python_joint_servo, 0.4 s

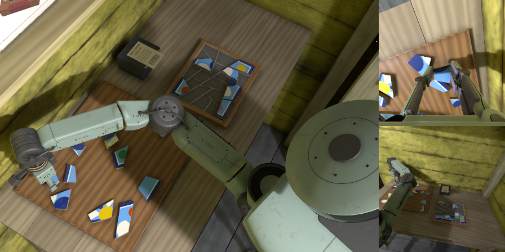R joints -4 106 -94 67 -74 93 -18, 724 384 64, 1 0 -100, 100 -4 1, 39. Torso joints 563. Base. Camera 172 477 1267, 29 -39 -87, -70 -71 9
arm.servo_j([-0.066, 1.858, -1.642, 1.162, -1.287, 1.620, -0.307])
arm.gripper.move(0.039)
torso.move(0.563)
base.move(0.000, 0.000, 0.000)

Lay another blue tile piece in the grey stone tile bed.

arm.servo_j([0.287, 1.925, -1.599, 1.495, -1.213, 1.574, 0.306])
arm.gripper.move(0.034)
